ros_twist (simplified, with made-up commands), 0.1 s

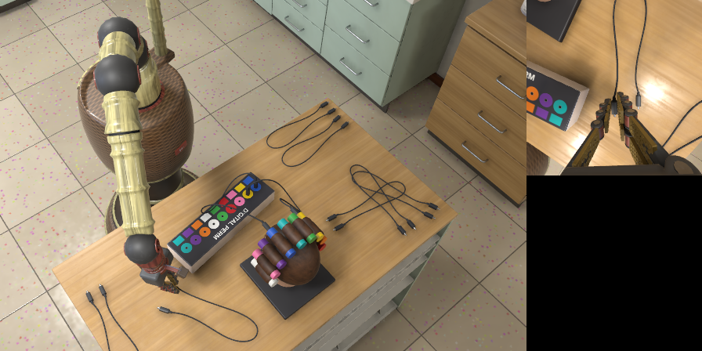R 557 -447 928, 8 14 -99, 31 -94 -11, 12. Base. Camera 1104 -830 2437, -30 46 -83, 82 58 2

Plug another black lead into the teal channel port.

twist: {linear: {x: -0.058, y: 0.085, z: 0.131}, angular: {x: 1.07, y: -1.17, z: -0.06}}
gripper: {position: 0.000}
cmd_vel: {linear: {x: 0.000, y: 0.000}, angular: {z: 0.00}}
